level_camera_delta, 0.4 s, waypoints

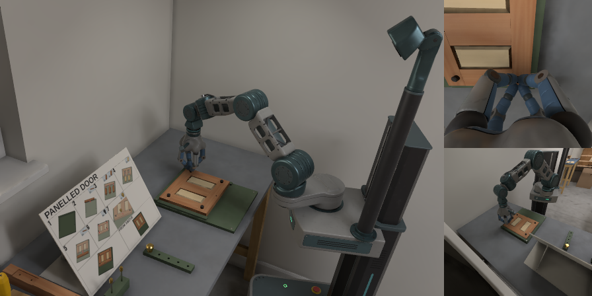R -39 986 1486, 0 100 0, -37 0 93, 8, tips 0 -14 157, 12 0 156, 0 13 157, -12 0 156. Base. Camera 1850, 5 51 86, 100 -10 0

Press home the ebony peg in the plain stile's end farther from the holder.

R500500500500500500492t500508501i494500501m500493501r506500501 B500500500
